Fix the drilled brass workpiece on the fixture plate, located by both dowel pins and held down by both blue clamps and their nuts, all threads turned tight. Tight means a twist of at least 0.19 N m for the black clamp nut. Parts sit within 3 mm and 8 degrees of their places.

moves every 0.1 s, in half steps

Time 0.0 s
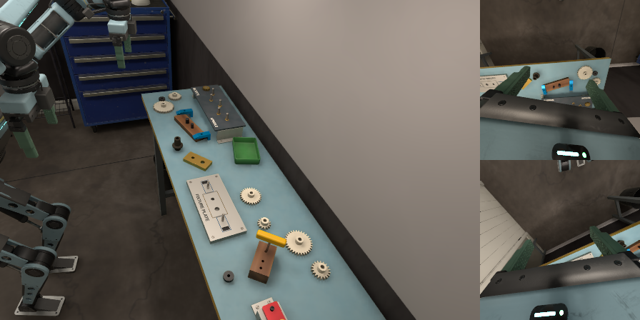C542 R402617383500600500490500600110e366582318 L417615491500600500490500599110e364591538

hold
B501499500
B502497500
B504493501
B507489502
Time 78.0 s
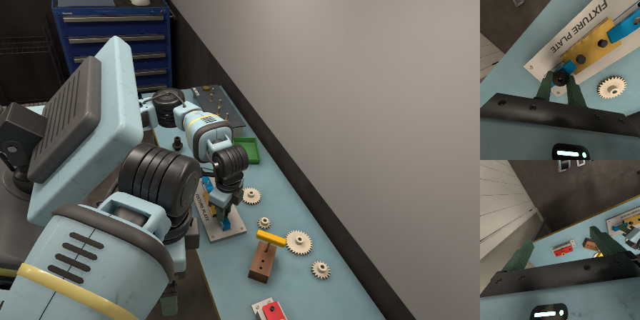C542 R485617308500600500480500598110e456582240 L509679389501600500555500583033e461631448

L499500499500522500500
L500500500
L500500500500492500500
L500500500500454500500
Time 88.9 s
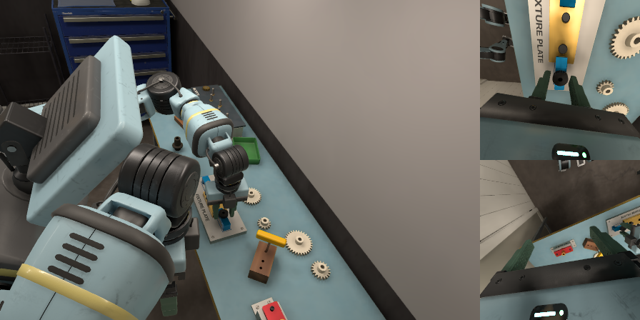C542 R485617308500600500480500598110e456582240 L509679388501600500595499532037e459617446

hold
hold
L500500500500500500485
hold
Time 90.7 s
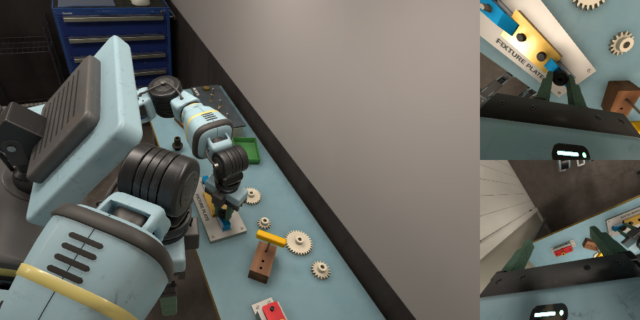C542 R485617308500600500480500598110e456582240 L508679388500600500581500441027e459621447

L503500500500560500500
L503500500499562499500
L504500499499562499500e500500500
L504500499500560500500
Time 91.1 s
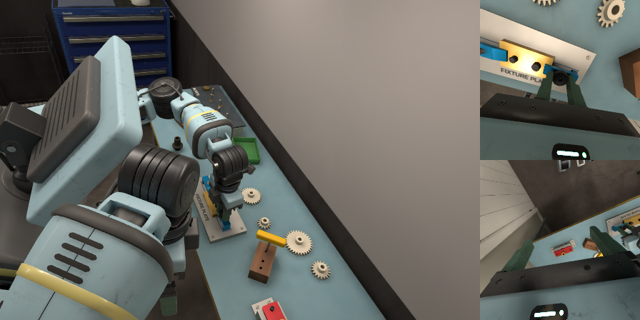C542 R485617308500600500480500598110e456582240 L508679389500600501545501411027e459622447

L503500497499560499500
L503500497499560499500
L503500497499562499500
L504500496499562499500
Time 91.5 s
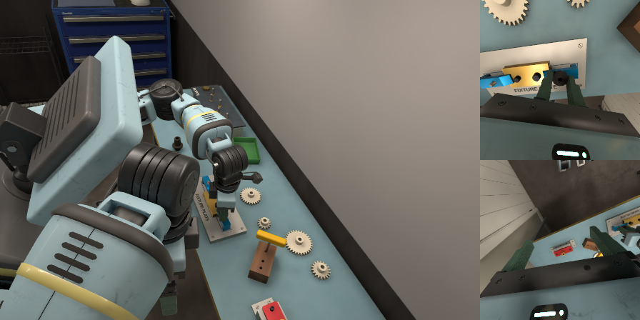C542 R485617308500600500480500598110e456582240 L508679389500600501500501400027e460623448

L504500496499560499500
L504500496497562500500
L504498496497562500500
L503498494499560499500
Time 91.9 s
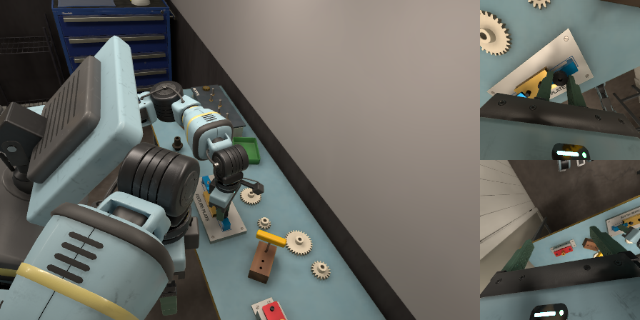C542 R485617308500600500480500598110e456582240 L508679389499600501456500410027e460625448

L503498494499560499500e501502499
L503498494499562499500
L503498494499562499500
L503498494499562499500
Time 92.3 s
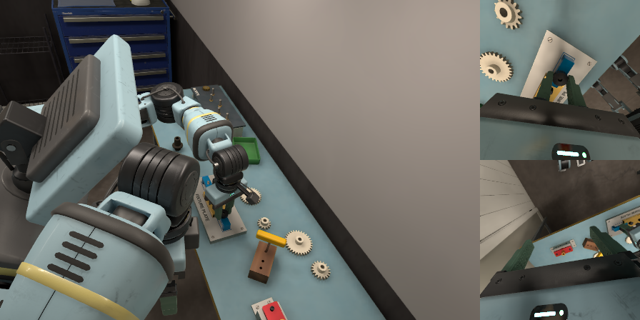C542 R485617308500600500480500598110e456582240 L508679389500600501420500440027e460626448

L502498493497562500500
L502498493497560500500
L502498493497560500500e503500500
L502498493497562500500
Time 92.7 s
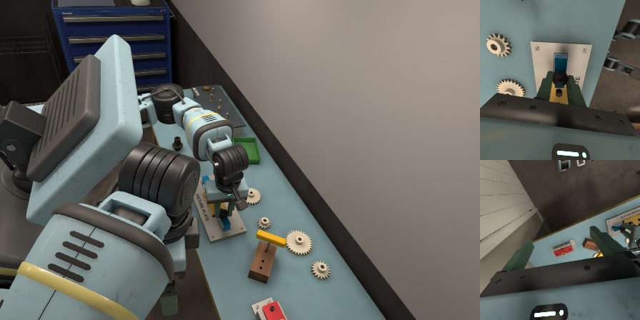C542 R485617308500600500480500598110e456582240 L509679389500600501403500477027e460627448

L502498493497562500500
L502498493497562500500
L500498492499562499500
L500498492500562500500
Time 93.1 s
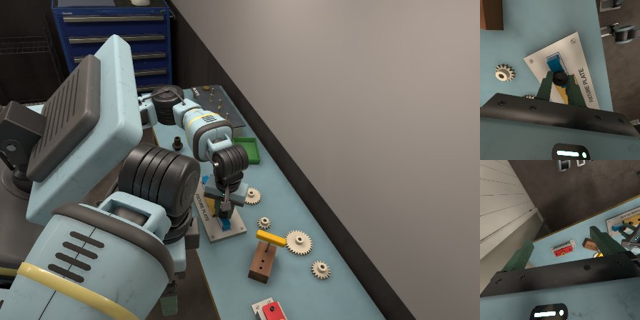C542 R485617308500600500480500598110e456582240 L509679389500600501404500529027e460628448

L500498492499562501500
L499498493497560500500
L500500500500484500500
hold
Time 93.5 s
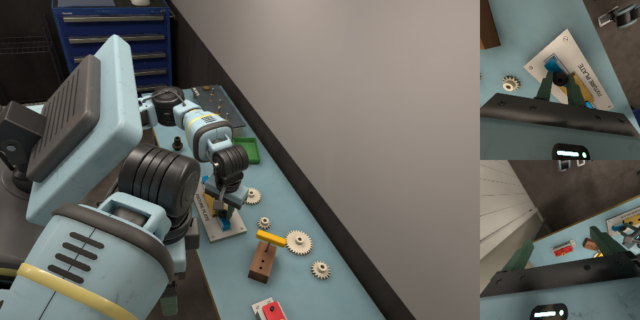C542 R485617308500600500480500598110e456582240 L509679389500600501408500540027e460629448

hold
hold
hold
L501500499500508500490
L500500500500518500500
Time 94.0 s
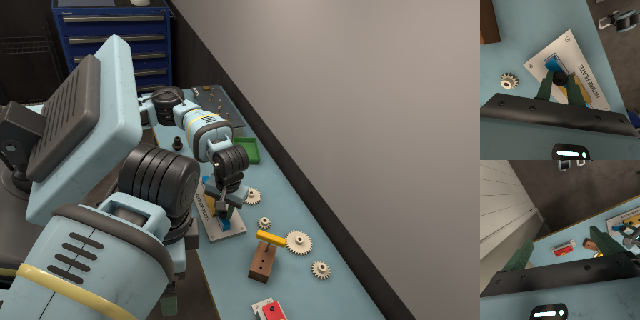C542 R485617308500600500480500598110e456582240 L509679389500600501409500540027e460629448

L500500500500524500500
L500500500500526500500
L500500500500526500500
L500500500500524500500
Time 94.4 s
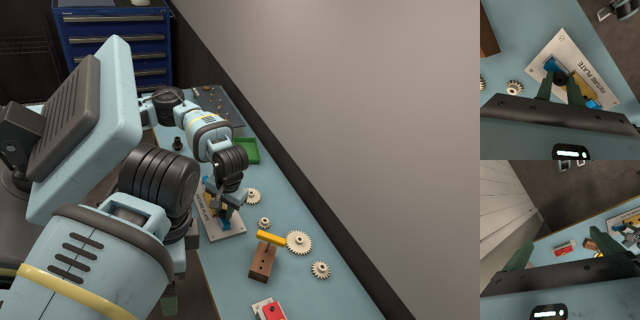C542 R485617308500600500480500598110e456582240 L509679389500600501417500556027e460630448

hold
L500500500500506500500
hold
hold
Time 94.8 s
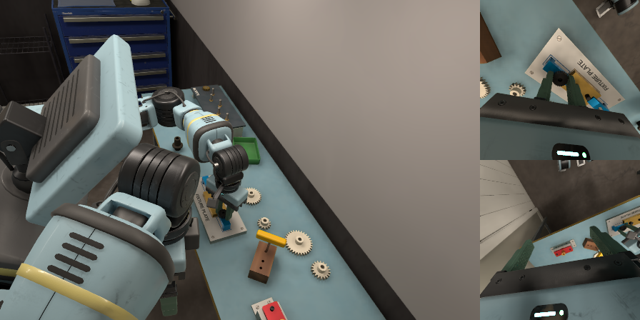C542 R485617308500600500480500598110e456582240 L509679389500600501420500560027e460630448

L500500500500502500514
hold
hold
hold
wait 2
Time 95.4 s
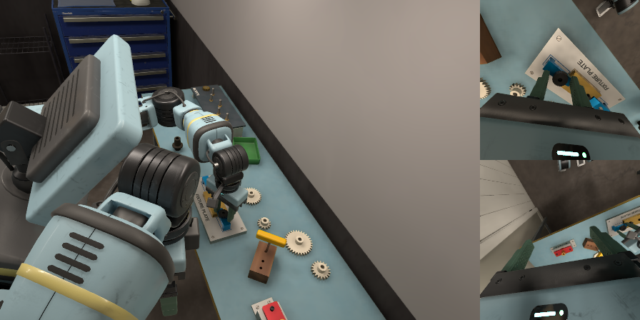C542 R485617308500600500480500598110e456582240 L509679389500600501420500561041e460630448

L496476507500496500500
L490456518500486500494
L479460545500468500500
L465478571500450500500e457480557
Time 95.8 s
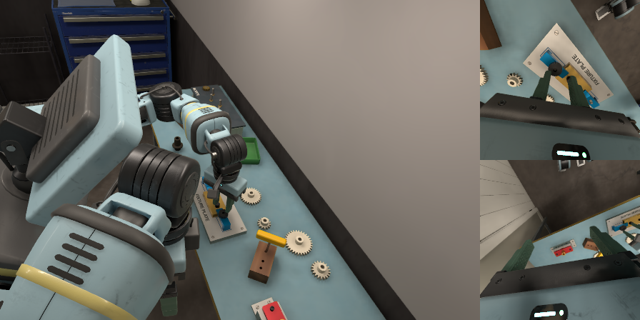C542 R485617308500600500480500598110e456582240 L506672394500600501414500550035e457627452

L457488589500436500500
L453496596500430500500
L452498597500430500500
L452500597500428500500
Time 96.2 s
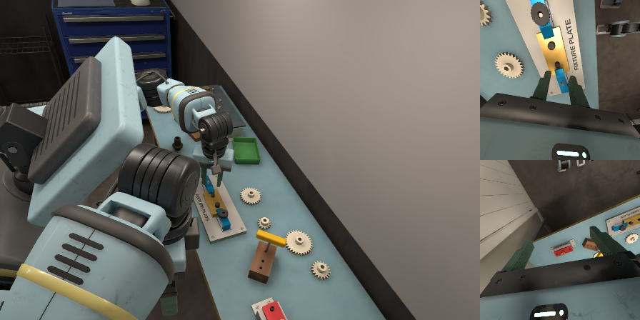C542 R485617308500600500480500598110e456583240 L496671415501600501400501501035e443626469

L452500597500428500500
L453500599500428500500e419506554
L453500599501428501500e418506547
L453500599501428501500e415506541
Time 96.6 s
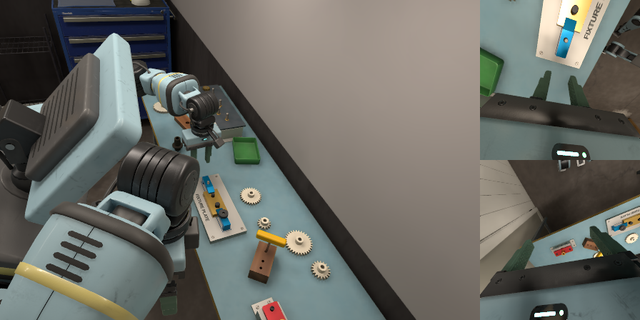C542 R485617308500600500480500598110e456582240 L486671437501600501415501448035e424627482

L452502597500430500500e411512537
L453498599501430499500
L452500597500428500500
L453498596500428500500
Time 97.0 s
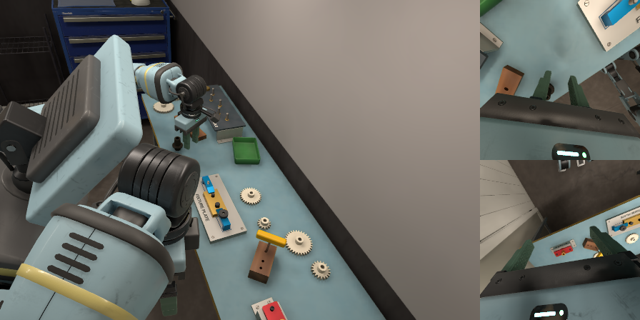C542 R485617308500600500480500598110e456582240 L475671458500600501454501411035e405631488

L453500599500428500500
L454500600500428500500
L453500599500430500500
L453498599501430501500
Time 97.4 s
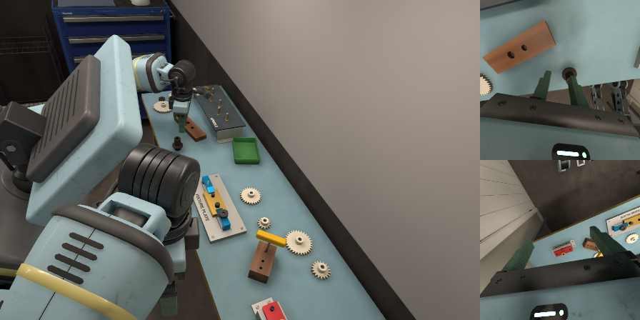C542 R485617308500600500480500598110e456582240 L464671481500600500508500400035e390635491

L453498599503430500500
L453500599501428499500
L453500599500428500500
L454500598500430500500
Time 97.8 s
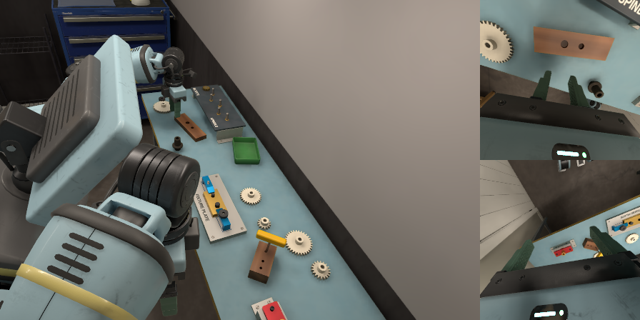C542 R485617308500600500480500598110e456582240 L453671503500600500559500419035e380637490

L454498598501430499500
L453498599503428500500
L453500599501428501500
L453500599500430500500
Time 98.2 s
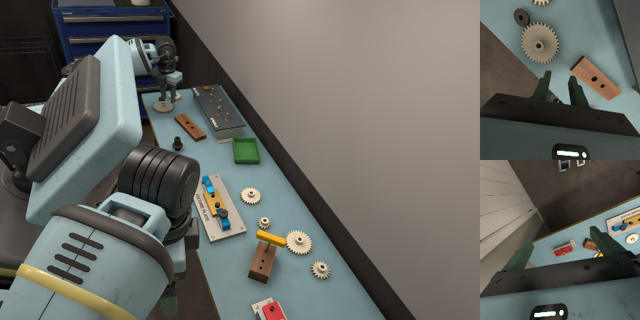C542 R485617308500600500480500598110e456582240 L443671524500600500593500463035e377637490

L454500598501430499500
L456502596503432500500
L462516585501442501500
L471534566500454500500
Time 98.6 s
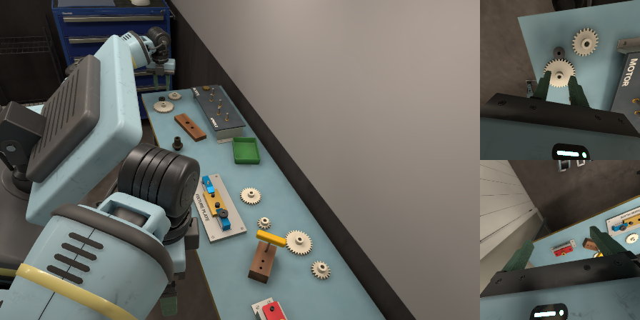C542 R485617308500600500480500598110e456582240 L432672545500600500599500513035e381637490

L483546540501472499500
L494546517503488500500
L500526503
L503508500
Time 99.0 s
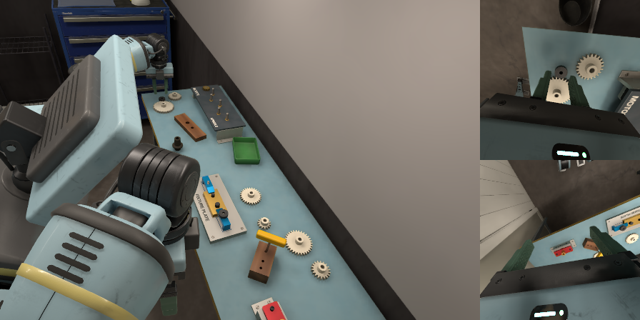C542 R485617308500600500480500598110e456582240 L430681550500600500596500527035e382638490

hold
hold
hold
L501518499
L503536500499502501500
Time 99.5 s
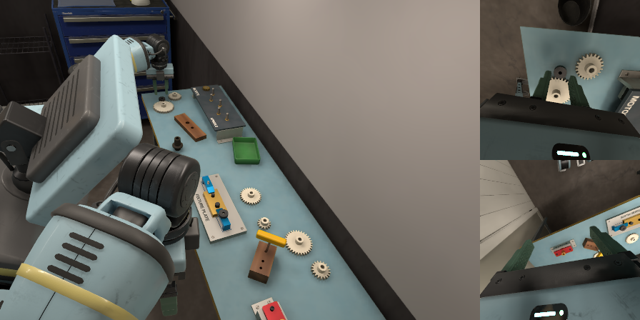C542 R485617308500600500480500598110e456582240 L430682550500600501597500526035e382638490

L501538501
L503532500
L500518500
hold
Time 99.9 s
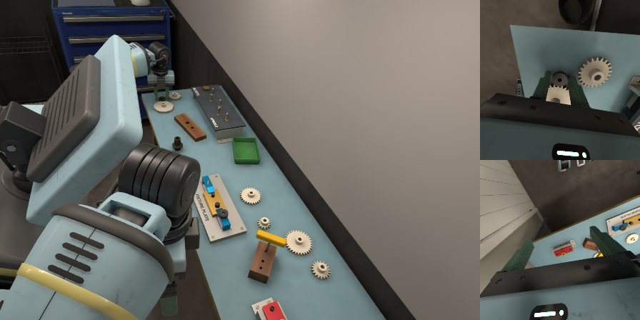C542 R485617308500600500480500598110e456582240 L431689550500600500597500525035e382639490

hold
L500500500500500500465
hold
hold
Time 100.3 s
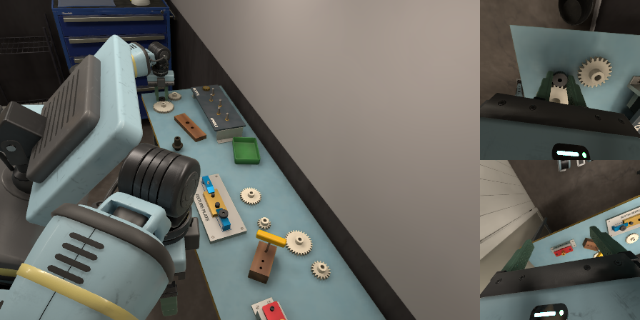C542 R485617308500600500480500598110e456582240 L431689550500600500597500525027e382639490

hold
hold
hold
L500478500
L501452499
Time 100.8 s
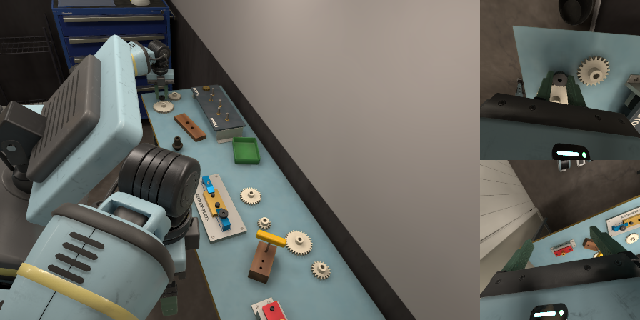C542 R485617308500600500480500598110e456582240 L430687550500600500597500525027e382638490

L503432494
L508424485
L520436460
L532460435500500500500
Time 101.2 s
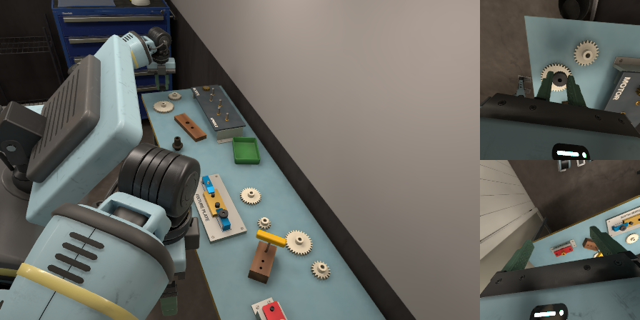C542 R485617308500600500480500598110e456582240 L434671544500600501597500525027e383637490

L538482418
L546496405
L549500400
L549502400
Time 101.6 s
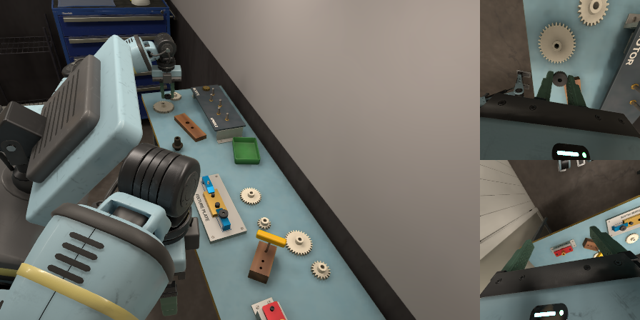C542 R485617308500600500480500598110e456582240 L444670523500600501597500525027e378637490

L547502401
L549502400
L550500398
L549500400
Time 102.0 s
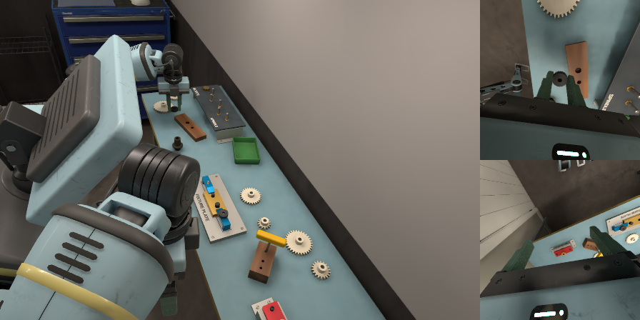C542 R485617308500600500480500598110e456582240 L454669502500600501597500525027e381637490

L547502401
Re500500500 L549502400e545492501
L550500401e550488500
L548498403
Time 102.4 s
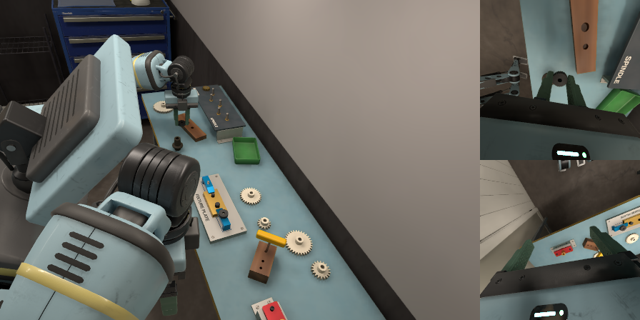C542 R485617308500600500480500598110e456582240 L465669480500600501597500525027e390636491

L547500401
L547500401
L548500403
L547500404e576490484
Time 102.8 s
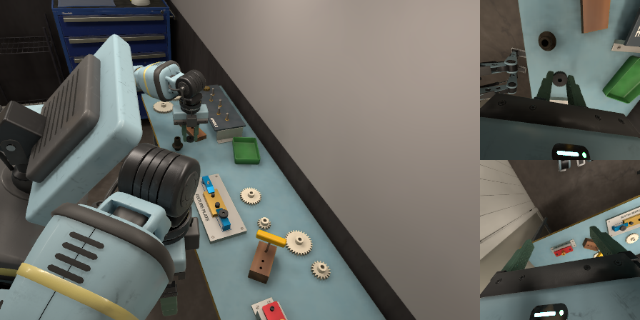C542 R485617308500600500480500598110e456582240 L476670458500600501597500525027e406635489

L547498404e579486479
L547498404e582486473
L548500403
L548500403
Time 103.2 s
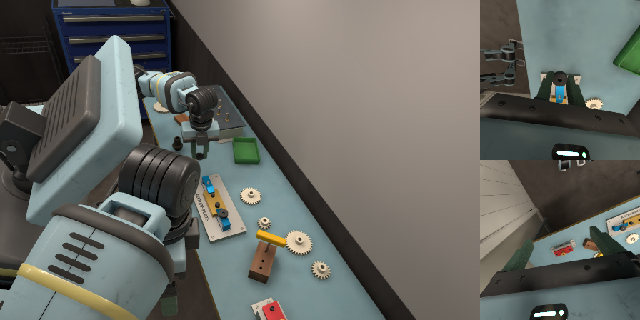C542 R485617308500600500480500598110e456582240 L487669436500600501597500525027e424632482

L545502408
L539506419
L526520443
L515530467
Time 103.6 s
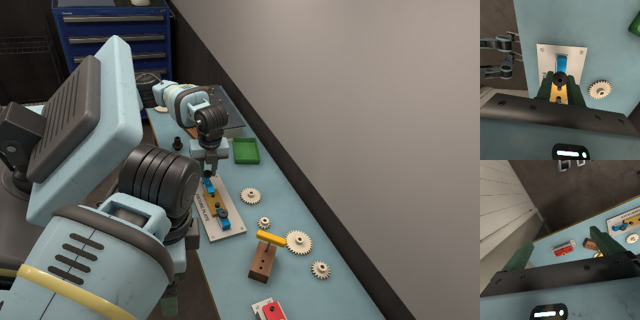C542 R485617308500600500480500598110e456582240 L494672421500600501597500525027e439632473

L507520488497502500500
L503506497
hold
hold
hold
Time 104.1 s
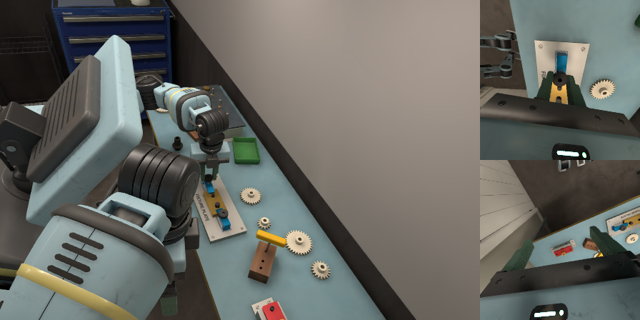C542 R485617308500600500480500598110e456582240 L495674420500600500597500525027e440633472

L500506503
L500514503
L500516503
L501512501
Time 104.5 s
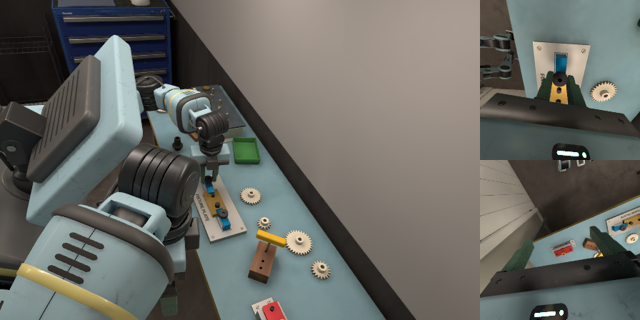C542 R485617308500600500480500598110e456582240 L495677421500600500597500525027e440634473

L500510500
L499510499
hold
hold
L500500500
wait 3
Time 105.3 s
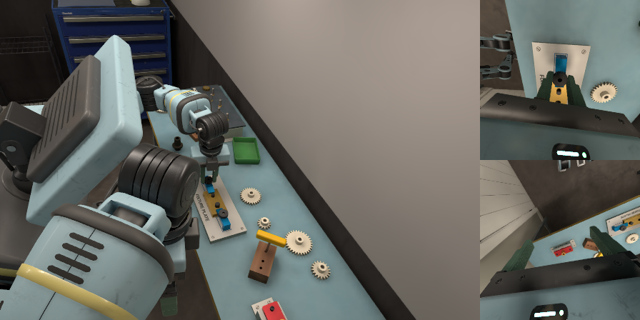C542 R485617308500600500480500598110e456582240 L495677421500600500597500525027e440635473

L500504500500544500504
L501506499500588500500
L500508497500602500500
L499508499500604500500
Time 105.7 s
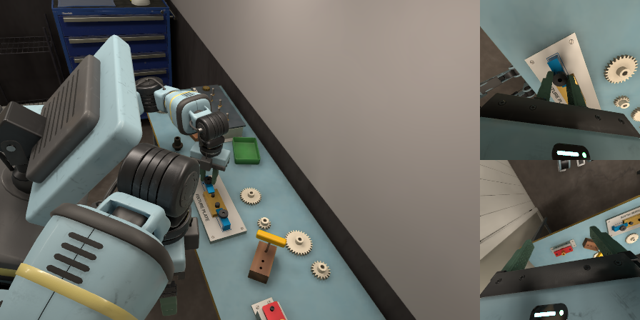C542 R485617308500600500480500598110e456582240 L495677421500600500593500464027e440636473

L499508499500606500500e499502501
L499508499500606500500e499502501
L499508499500606500500e500504500
L499508499499604501500e500504500
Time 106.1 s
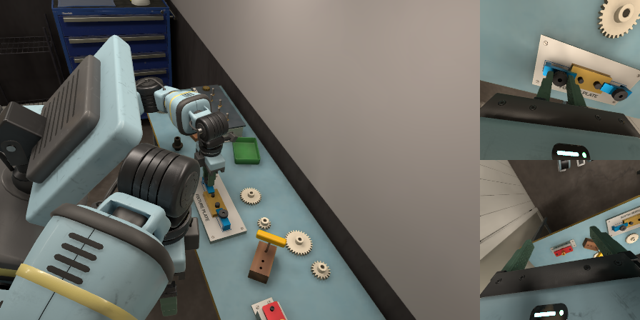C542 R485617308500600500480500598110e456582240 L495677421500600500540500408027e440636473

L499508499499604501500
L499508499500606500500
L499508499500606500500
L497508500499606501500
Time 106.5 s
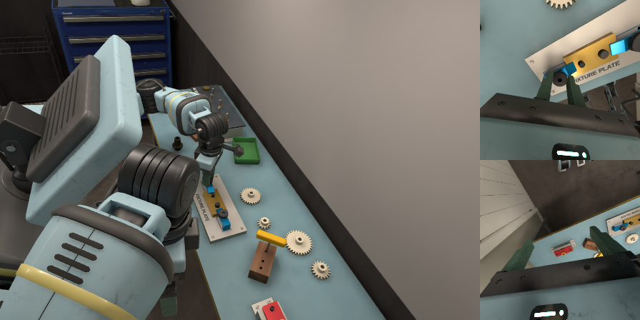C542 R485617308500600500480500598110e456582240 L495678420501600500462500407027e440637473

L499508501500604500500
L499508501501604501500e500500500
L499508501501604501500e500498500
L499508501500606500500e500502500
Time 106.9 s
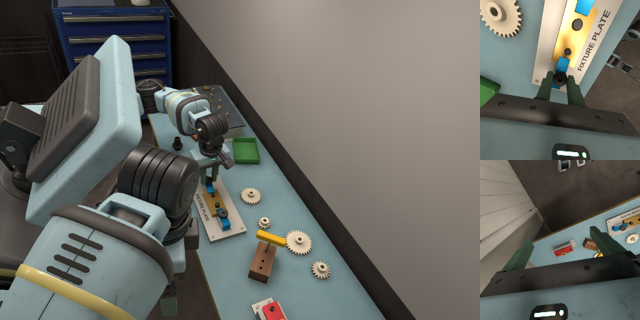C542 R485617308500600500480500598110e456582240 L495678420501600500408501461027e440637473

L499508501500606500500
L499508501501606501500
L500508500501604501500
L500508500500606500500
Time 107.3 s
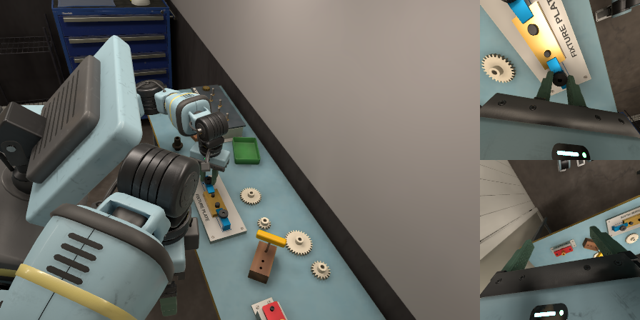C542 R485617308500600500480500598110e456582240 L495678420500600500408500539027e440638473

L501508501500606500500e499500501
L501508501500604500500
L501508501500604500500
L501508501500606500500
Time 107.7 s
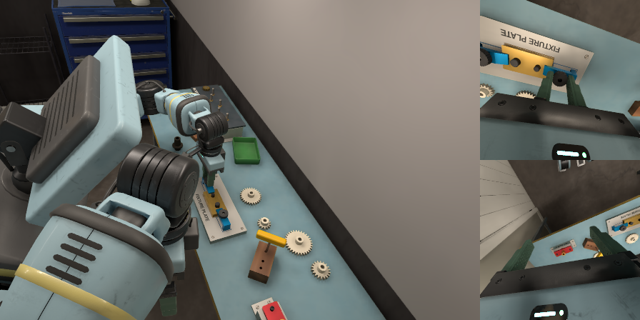C542 R485617308500600500480500598110e456582240 L495678420500600500463500593027e440638473

L501508501500606500500
L501508501500604500500
L501508499500604500500e500500500
L501508499500598500510e500498500
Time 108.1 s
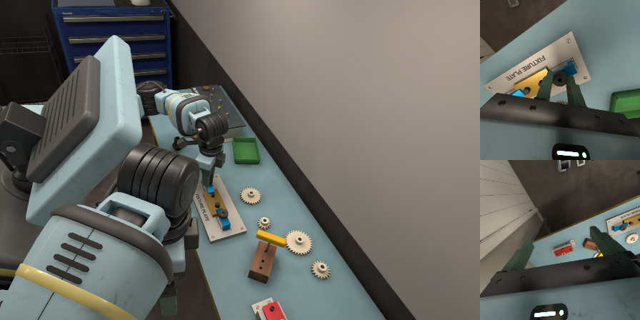C542 R485617308500600500480500598110e456582240 L495678420500600500540500592029e440639473

L501508499500562500500
hold
L500500500500504500500
L499500501500494500500
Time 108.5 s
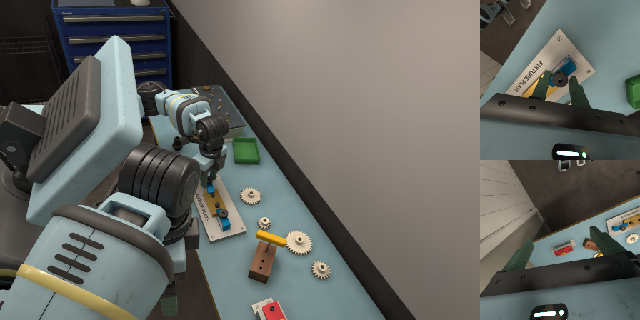C542 R485617308500600500480500598110e456582240 L495679420500600500556500583037e440639472

L500500500500454500500
L500498500500412500500
L500498500500396500500
L500500500500392500500
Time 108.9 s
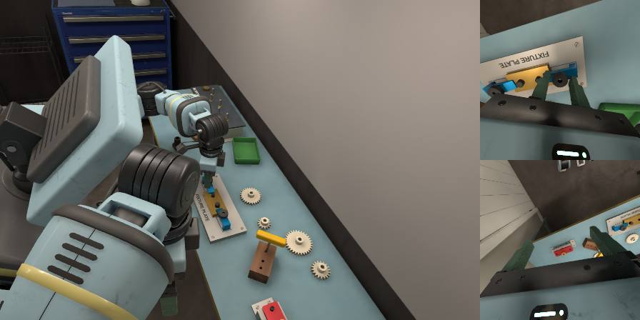C542 R485617308500600500480500598110e456582240 L495679420500600500495500600037e440640473

L500500500500392500500e499492501
L500500500500392500500
L500500500500392500500
L500500500500392500500
